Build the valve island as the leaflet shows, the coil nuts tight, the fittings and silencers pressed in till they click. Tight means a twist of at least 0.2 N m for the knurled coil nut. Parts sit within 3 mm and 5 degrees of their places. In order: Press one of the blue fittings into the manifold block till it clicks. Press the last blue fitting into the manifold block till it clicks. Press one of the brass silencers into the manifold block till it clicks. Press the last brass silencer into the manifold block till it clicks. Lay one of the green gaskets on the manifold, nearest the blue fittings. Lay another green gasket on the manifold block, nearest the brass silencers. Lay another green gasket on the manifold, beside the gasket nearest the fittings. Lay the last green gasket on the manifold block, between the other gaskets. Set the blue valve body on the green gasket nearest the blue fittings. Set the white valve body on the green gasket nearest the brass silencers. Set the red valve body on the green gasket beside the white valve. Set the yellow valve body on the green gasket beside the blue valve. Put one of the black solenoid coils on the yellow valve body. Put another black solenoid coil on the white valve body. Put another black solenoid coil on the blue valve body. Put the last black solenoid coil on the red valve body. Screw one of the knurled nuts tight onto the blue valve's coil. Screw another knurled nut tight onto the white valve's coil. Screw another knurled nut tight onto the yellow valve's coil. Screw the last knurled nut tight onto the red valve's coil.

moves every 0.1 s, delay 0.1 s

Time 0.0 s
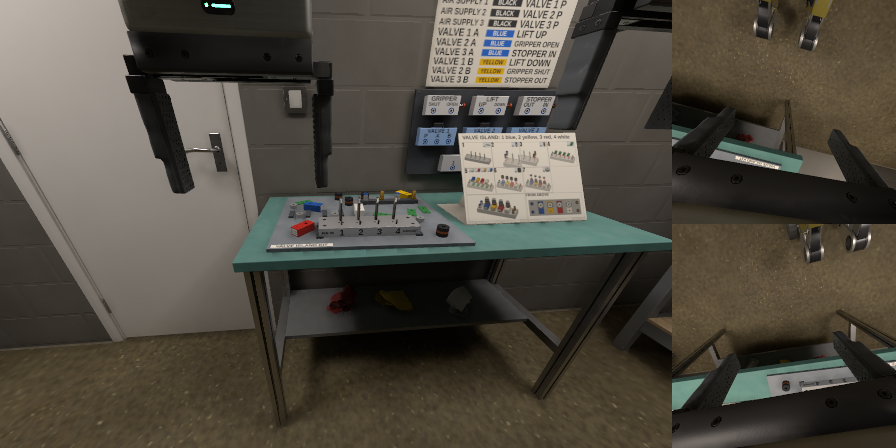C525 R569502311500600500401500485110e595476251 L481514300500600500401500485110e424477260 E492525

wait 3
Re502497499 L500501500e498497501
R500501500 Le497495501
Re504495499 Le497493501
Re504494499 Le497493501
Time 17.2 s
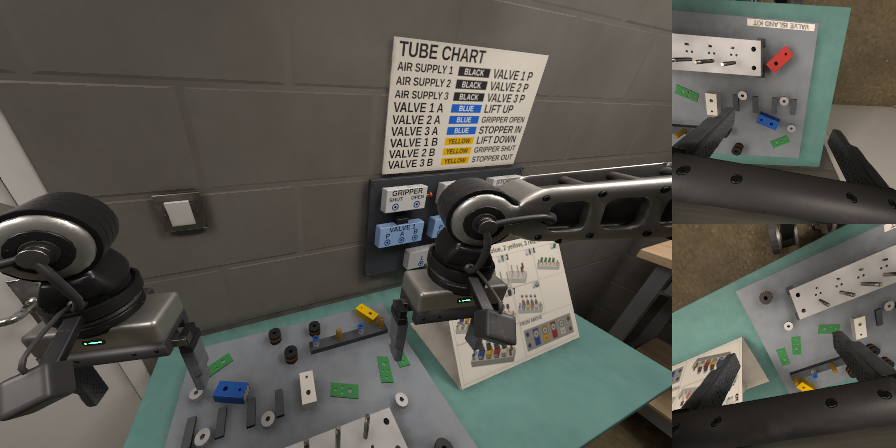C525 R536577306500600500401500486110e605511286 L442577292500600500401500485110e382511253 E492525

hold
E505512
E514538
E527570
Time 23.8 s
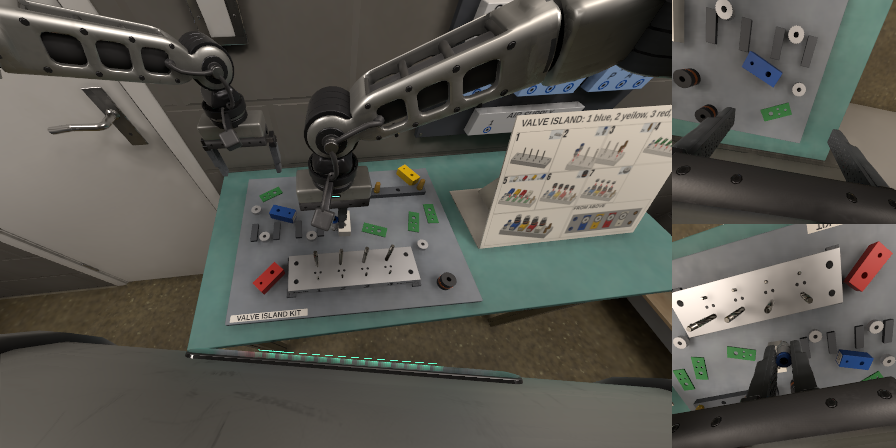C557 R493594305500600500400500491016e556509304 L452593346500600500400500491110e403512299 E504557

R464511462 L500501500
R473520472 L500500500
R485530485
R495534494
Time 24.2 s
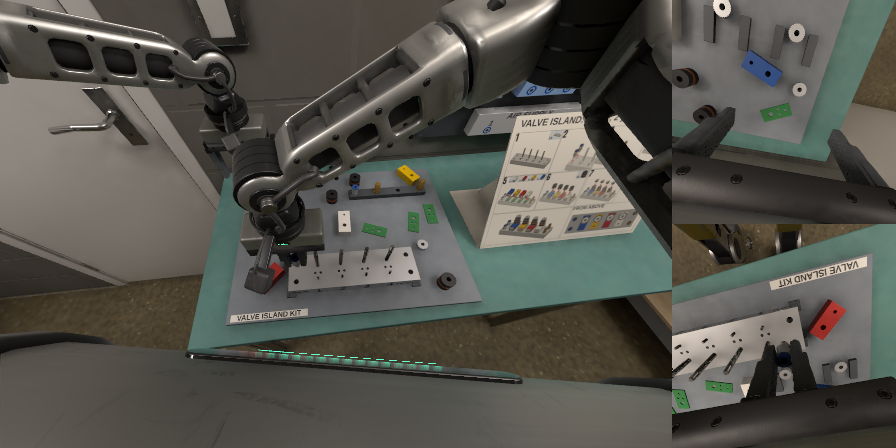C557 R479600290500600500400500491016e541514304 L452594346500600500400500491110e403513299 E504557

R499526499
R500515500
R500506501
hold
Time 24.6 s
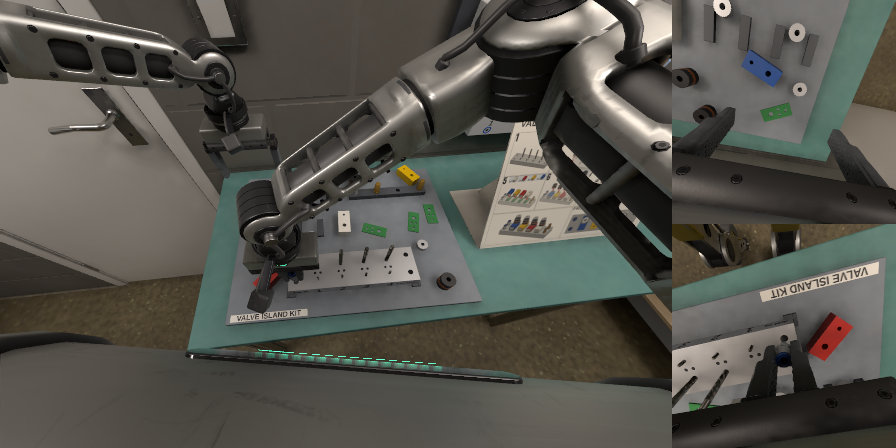C557 R478610289500600500400500491016e539519304 L452594346500600500400500491110e403513299 E504557

hold
hold
R500502499
R500505499
R499507500
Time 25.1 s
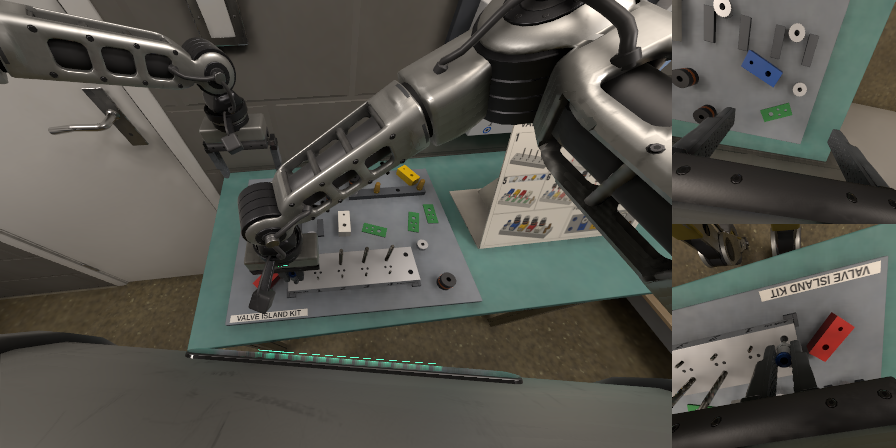C557 R478611289500600500400500491016e539520304 L452594346500600500400500491110e403513299 E504557

R499508500
R500508500e502511501
R501508500e502513501
R500507500e502512501
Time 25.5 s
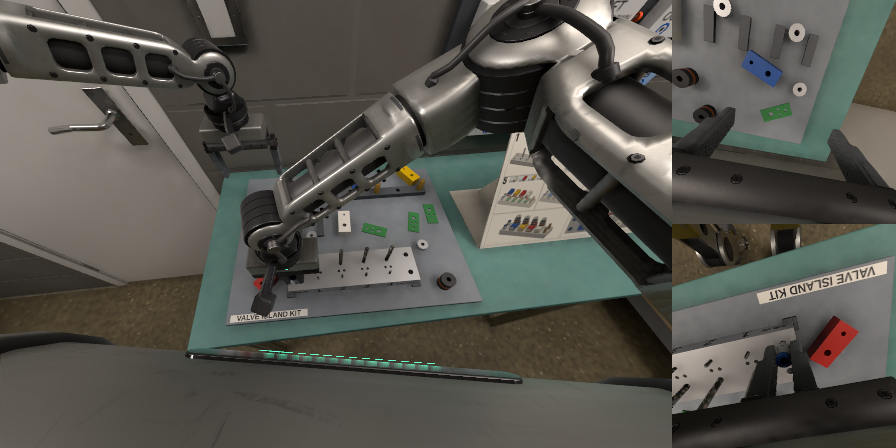C557 R478613289500600500400500491016e539522305 L452594346500600500400500491110e403512299 E504557

R500506500e499508500
R500507500e499505500
R500507500
R500510500
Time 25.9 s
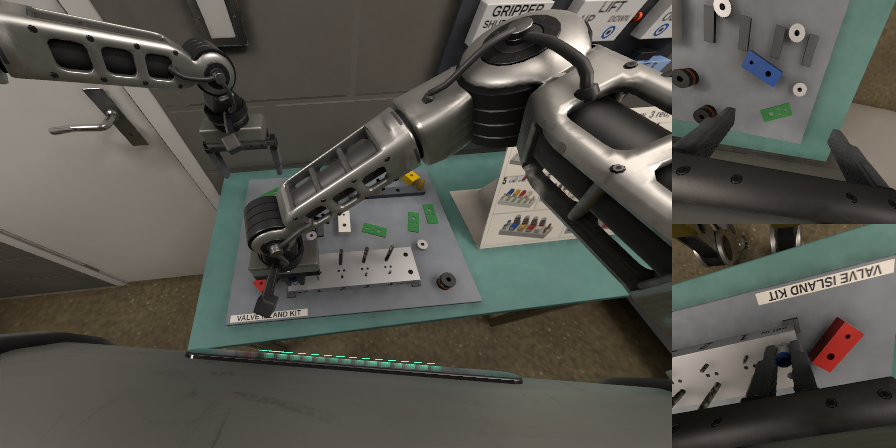C557 R478616290500600500400500491016e539526305 L452594346500600500400500491110e402513300 E504557

R500512500e501512500
R500512500e501513500
hold
hold
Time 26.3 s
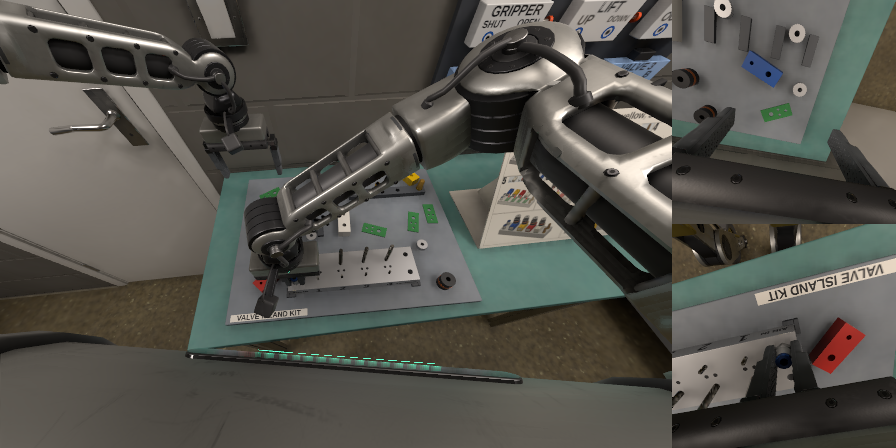C557 R478617290500600500400500491017e540528305 L451594346500600500400500491110e402513300 E504557

hold
R500503500
R500498500
R500497500
hold
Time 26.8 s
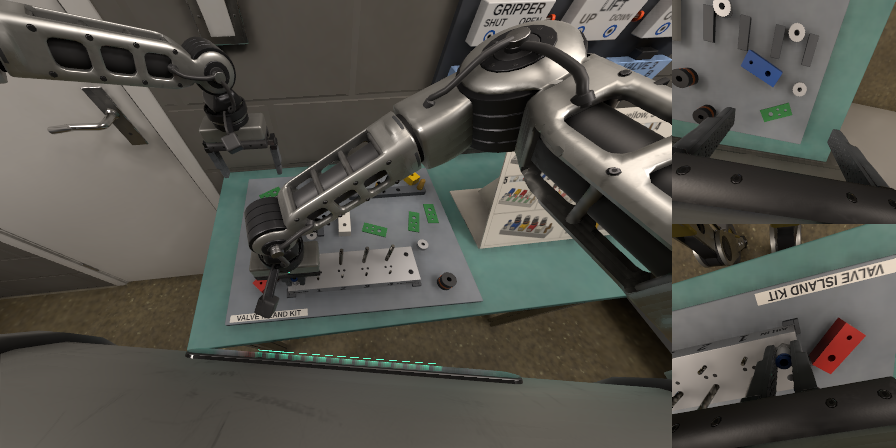C557 R478616289500600500400500491017e540527305 L452594346500600500400500491110e403512299 E504557

hold
hold
R500497500500500499510 L502501500
R500496500500500499509 L507502501500500500460
R500492499 L517504502500500500460
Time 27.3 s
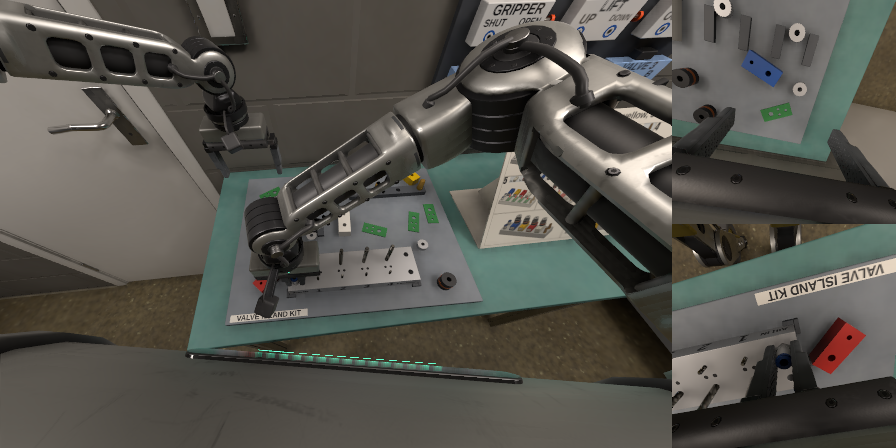C557 R478616289500600500400500491026e540527305 L452594346500600500400500491110e403512299 E504557

R501487500 L528507504500500500460
R503473501500499500500 L539509505500500500463
R506460502500498500500 L546510506
R520457505499493500500 L550511507
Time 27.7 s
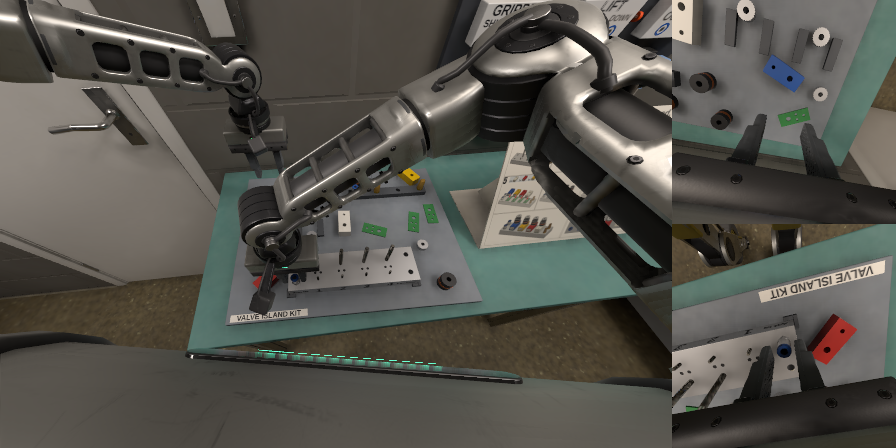C557 R479607290500600500400500490026e543520305 L466597348500600500400500491033e416515307 E504557

R535461510499488500500 L551512507500500500500e546508516
R549475516500484500500 L552512507
R558489519500480500500 L551512507
R562498519500479499500 L550512507
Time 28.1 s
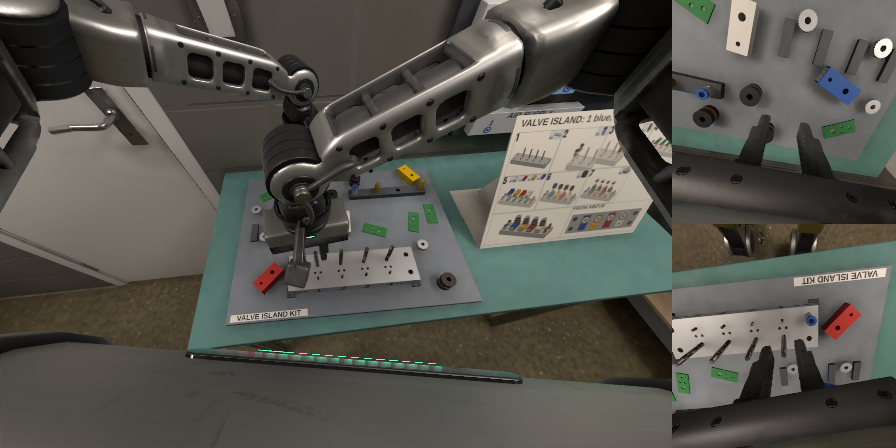C557 R492593294500600500403500475026e559512305 L486602351500600500400500491033e431519312 E504557

R562501519500479499500 L549511507
R562502519499478499500 L542511506
R563502519499478499500e557498472 L533511504
R560502519500479500500e550499469 L520509503
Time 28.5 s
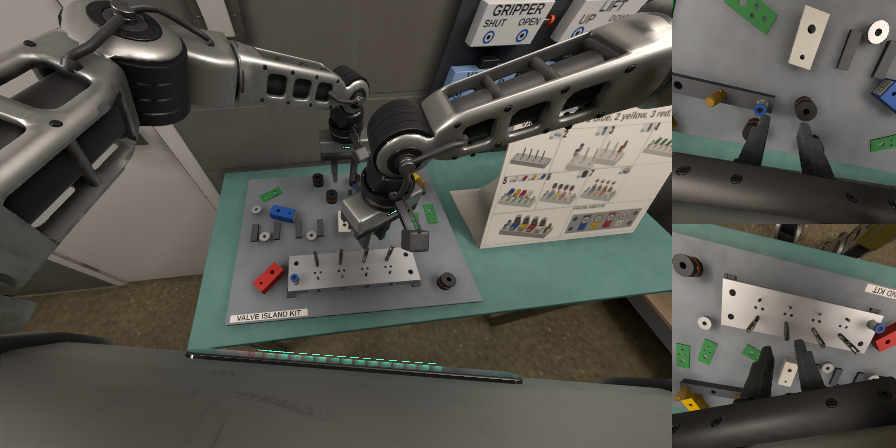C557 R523593304500600500419500442026e593511294 L508607354500600499400500491033e455528313 E504557

R554502517500481500500 L510507502
R540502513500486499500 L503505502
R525502508500491499500 L501503500
R511501504
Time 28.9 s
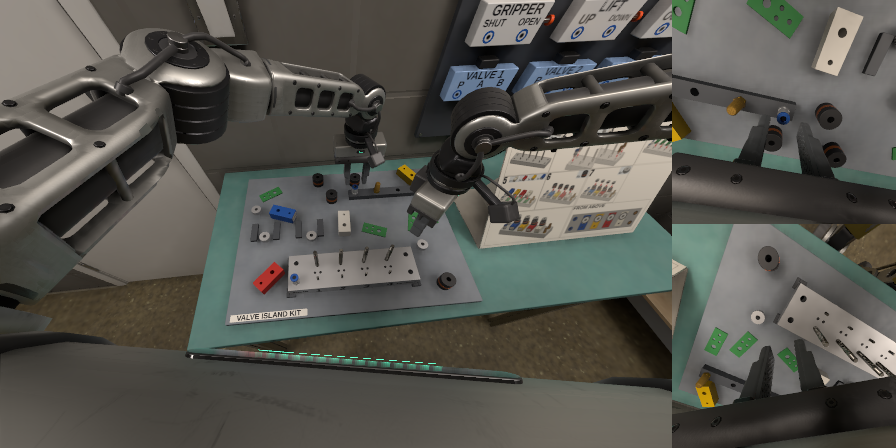C557 R542593310499600500434499425026e605512285 L512610354500600500400500491033e459531312 E504557

hold
hold
hold
L500502500
L500504500
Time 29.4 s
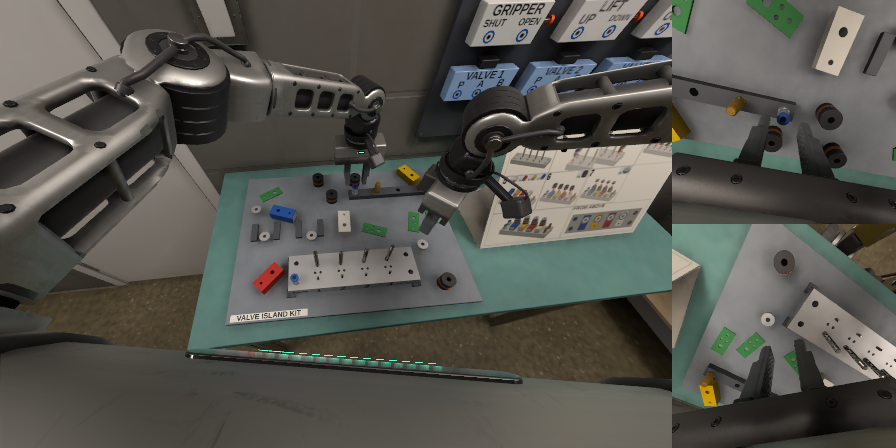C557 R545594311500600500437500422026e607513284 L512610354500600500400500491033e459531312 E504557

L500510500
L501514499
L501517499
L501516500
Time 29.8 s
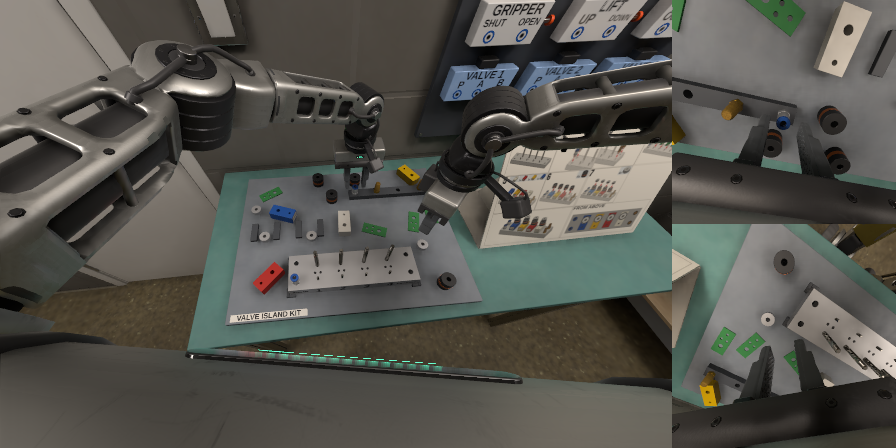C557 R545594311500600500437500422026e607513284 L513615354500600500400500491033e461535311 E504557

L500511500
L500506500
hold
hold
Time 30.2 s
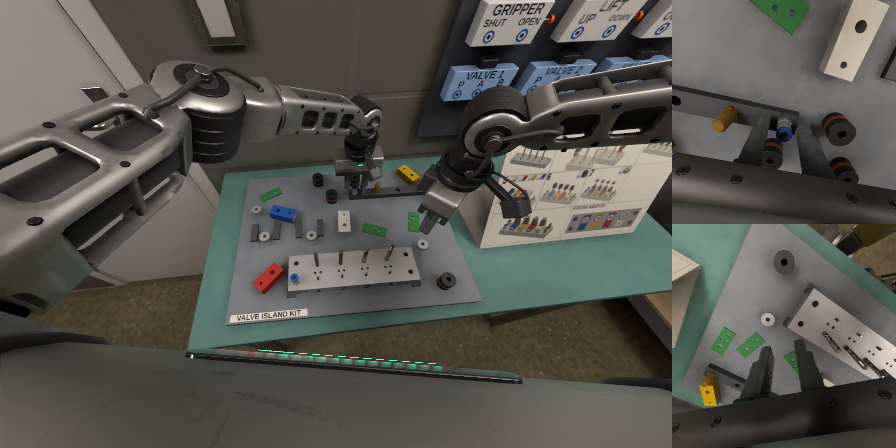C557 R545594311500600500437500422026e607513284 L513619354500600500400500491033e461537311 E504557

L500500500500500500467
hold
hold
hold
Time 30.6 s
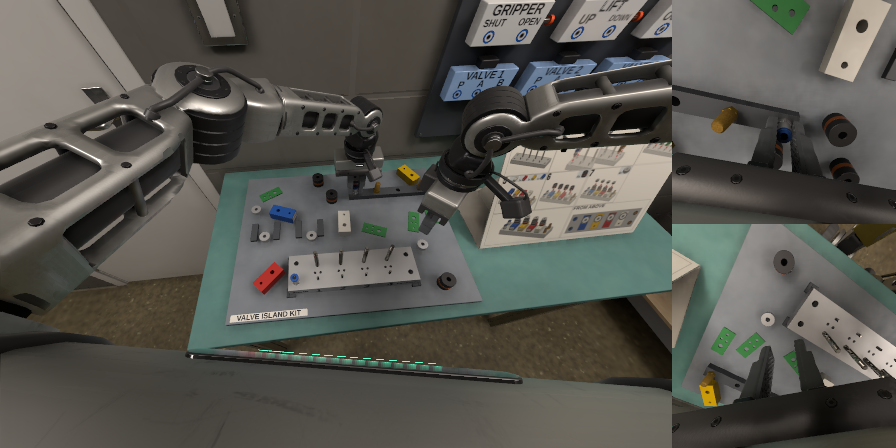C557 R545594311500600500437500422026e607513284 L513619354500600500400500491016e462537311 E504557

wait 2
L500492500
L500484500
L500476500
L499475497
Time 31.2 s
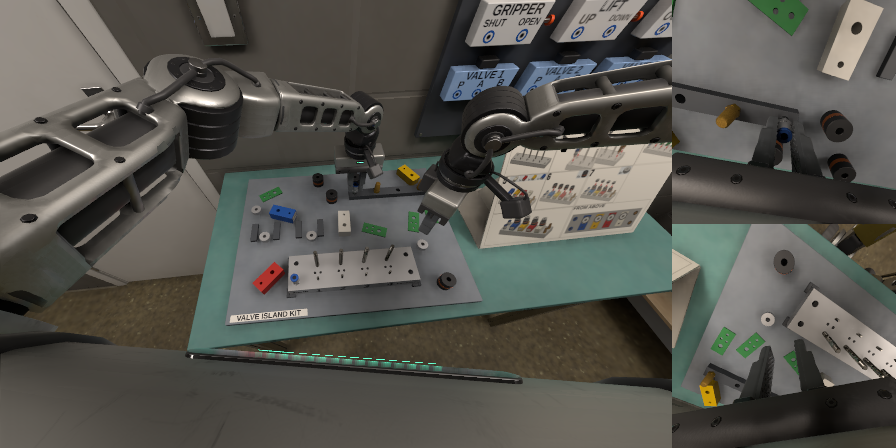C557 R545594311500600500437500422026e607513284 L513616354500600500400500491016e460535311 E504557

L494483491500498500500
L487494482500495500500
Re500501500 L479500469500491500500e468480504
R500500501 L472501458499488500500e463477502
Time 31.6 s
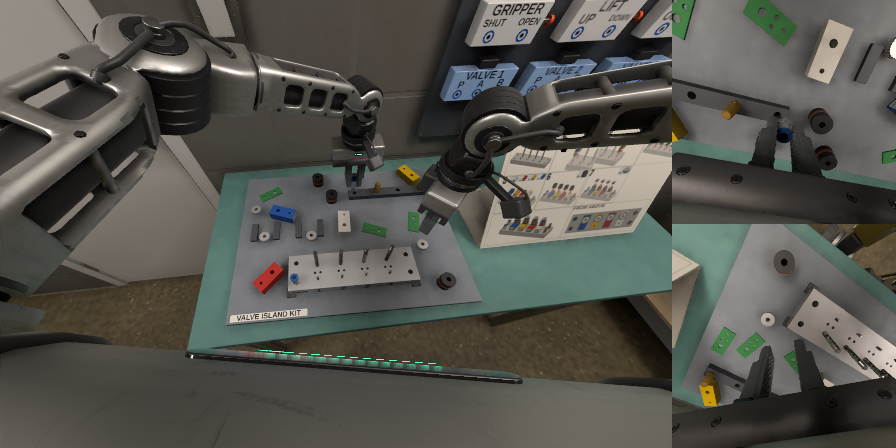C557 R545594311500600500437500422026e607513284 L510609350500600501401500487016e453527313 E504557

R499501504501502500500 L467501451499486500500
R496503511501505500505 L466501448499486500500
R489507527500513500500 L465501447499486500500
R483512543500522500500e472507525 L465501448499485500500
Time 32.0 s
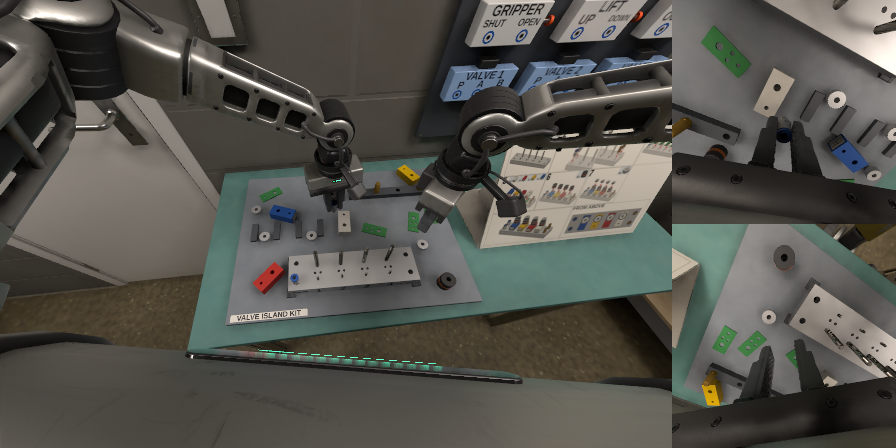C557 R544594313500600500434500425031e606514285 L497609330500600501405501468016e436517313 E504557

R479516554500528500500e463509529 L465502449499485501500
R478517560500531500500 L467502451499486501500e467501491
R477517561500532500500 L475501461500489500500e471507492
R478517557501530500500 L483501474500493500500e479510494
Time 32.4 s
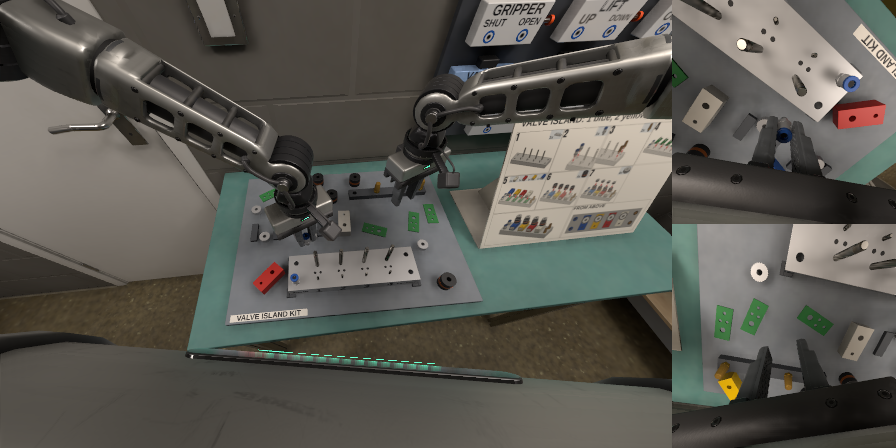C557 R536600335500600500410500456031e591518297 L482609307500600500414500448016e422513309 E504557

R483516543501523500500 L491501487e488509497
R490515527501515500500 L497501495499499501500e493508499
R495511514501507500500 L500501499
R499506505501502500500
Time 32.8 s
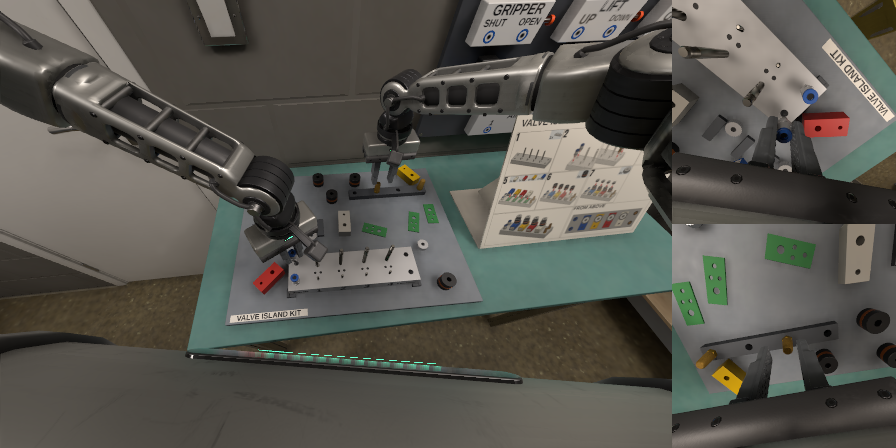C557 R529607354500600499401500489031e574526304 L477609300500600500418500443016e416517307 E504557

hold
hold
hold
R500502501 L501502499
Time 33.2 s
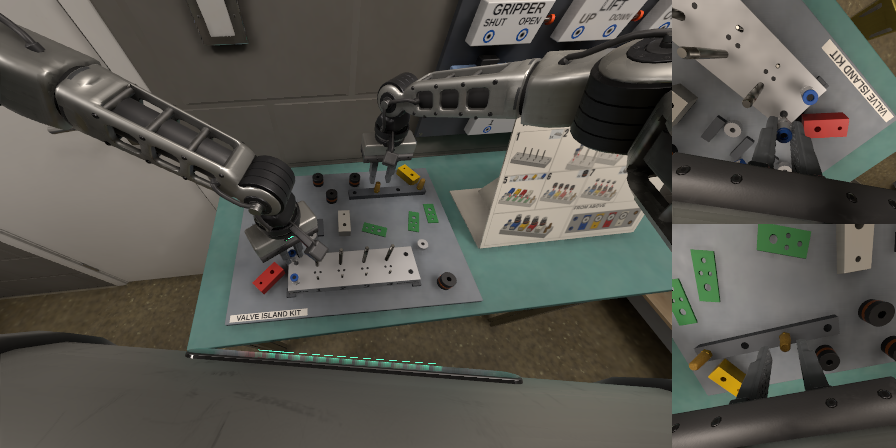C557 R528609355500600500400500491031e572528304 L477610300500600500418499443016e416517307 E504557

R500505501 L502505499500499499500
R499510501 L501507499
R499514502 L500507499
R499516502 L500508500
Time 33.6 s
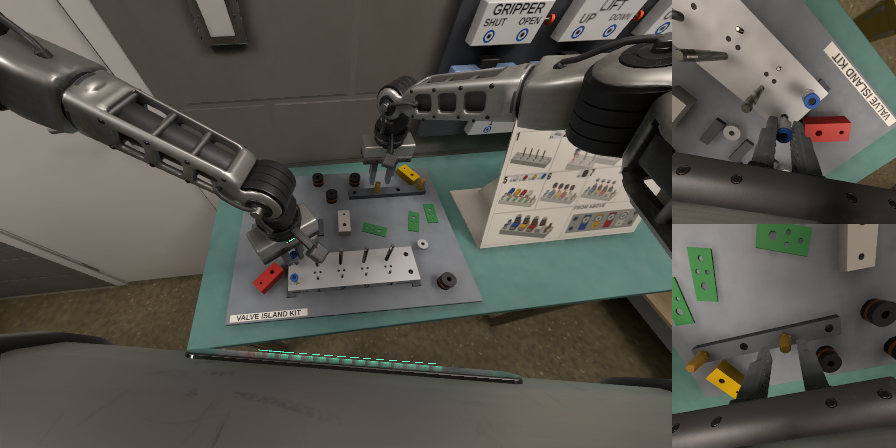C557 R528611355500600500400500491031e572529305 L477611300500600500419500442016e416519308 E504557

R500516501 L500508501
R500512500 L500507500
R500506500 L500507500
L500507500
